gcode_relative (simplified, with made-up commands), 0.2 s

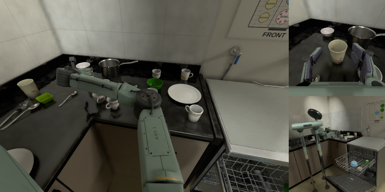R 613 716 987, 68 62 -38, 67 -74 0, 86. Base. Head 32 39. Camera 229 45 1346, 66 41 -63, 52 -85 0

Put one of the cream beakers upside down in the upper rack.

G91 G1 X12.1 Y9.2 Z-26.7
